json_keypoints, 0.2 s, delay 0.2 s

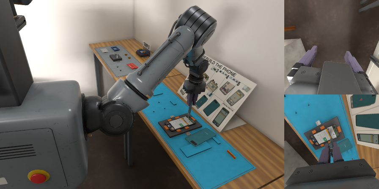R 360 -646 973, 0 0 -100, 2 -100 0, 14. L 463 -22 772, 0 0 -100, 0 -100 0, 94. Base. Camera -428 -226 1572, 82 -17 -55, -19 -98 3
{"right": {"points": [360.0, -645.3, 1092.6, 359.7, -628.5, 972.6, 360.2, -662.6, 972.7]}, "left": {"points": [462.8, -22.2, 892.3, 462.8, -79.2, 772.3, 462.8, 34.8, 772.3]}, "base": [0.0, 0.0, 0.000]}

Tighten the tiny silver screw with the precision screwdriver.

{"right": {"points": [351.8, -648.2, 1092.8, 342.6, -640.4, 972.8, 361.9, -656.4, 972.9]}, "left": {"points": [462.9, -22.3, 892.2, 462.9, -79.3, 772.2, 462.9, 34.7, 772.2]}, "base": [0.2, 0.1, 0.000]}
